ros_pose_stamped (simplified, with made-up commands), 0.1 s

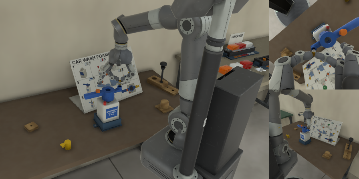R 475 -23 247, 0 0 -100, 80 60 0, 6, tips 0 -17 158, 30 95 177, 0 12 160, -30 95 176. Base. Camera -362 815 911, 56 -64 -52, -73 -69 6
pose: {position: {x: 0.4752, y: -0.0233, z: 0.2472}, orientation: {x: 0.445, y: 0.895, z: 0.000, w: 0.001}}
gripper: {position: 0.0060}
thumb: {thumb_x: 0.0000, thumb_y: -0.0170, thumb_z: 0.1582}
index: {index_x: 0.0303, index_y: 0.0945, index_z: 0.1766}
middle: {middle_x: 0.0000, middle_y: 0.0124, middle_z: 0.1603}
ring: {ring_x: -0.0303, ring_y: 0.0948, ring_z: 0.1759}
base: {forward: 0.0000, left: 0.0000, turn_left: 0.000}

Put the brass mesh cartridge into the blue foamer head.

pose: {position: {x: 0.4751, y: -0.0218, z: 0.2464}, orientation: {x: 0.445, y: 0.896, z: 0.003, w: -0.001}}
gripper: {position: 0.0000}
thumb: {thumb_x: 0.0000, thumb_y: -0.0089, thumb_z: 0.1532}
index: {index_x: 0.0303, index_y: 0.0941, index_z: 0.1767}
middle: {middle_x: 0.0000, middle_y: -0.0004, middle_z: 0.1531}
ring: {ring_x: -0.0303, ring_y: 0.0949, ring_z: 0.1759}
base: {forward: 0.0001, left: 0.0000, turn_left: 0.000}
